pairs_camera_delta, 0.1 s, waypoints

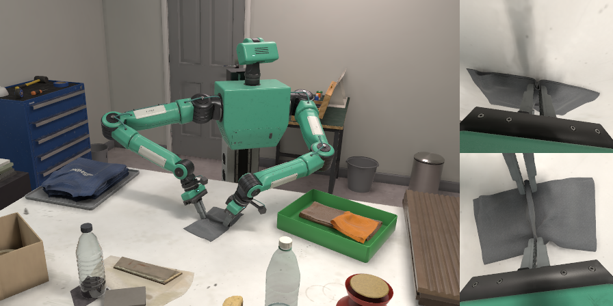R -109 257 1771, 38 92 12, -49 31 -81, 3. L -9 277 1717, -41 75 52, -49 30 -82, 11. Base. Camera 1687, 2 -94 -35

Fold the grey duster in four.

R: position x=+0 y=-21 z=-7 rotation rx=-0.3 ry=-0.3 rz=+0.1 grip=-3 | L: position x=+1 y=-20 z=-7 rotation rx=+0.0 ry=+0.1 rz=-0.3 grip=-5 | base forward=+0 left=+0 turn_left=+0.0
